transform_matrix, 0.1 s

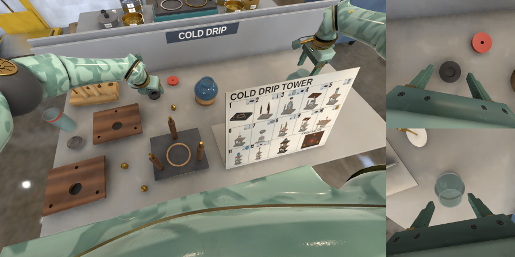R 541 -613 838, -2 -21 -98, 99 -11 0, 80. L 657 51 766, 38 -15 -91, -36 -93 0, 80. Base. Camera 152 -16 1294, 45 -11 -89, -24 -97 0
right matrix: 0.106 0.994 -0.021 0.541 0.973 -0.108 -0.206 -0.613 -0.207 0.002 -0.978 0.838; gripper: 0.080
left matrix: 0.850 -0.364 0.380 0.657 -0.332 -0.931 -0.149 0.051 0.408 0.001 -0.913 0.766; gripper: 0.080
base: 0.000 0.000 0.000

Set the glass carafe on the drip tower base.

right matrix: 0.106 0.994 -0.021 0.542 0.972 -0.108 -0.207 -0.614 -0.208 0.002 -0.978 0.821
left matrix: 0.851 -0.364 0.379 0.657 -0.332 -0.931 -0.149 0.051 0.408 0.001 -0.913 0.766
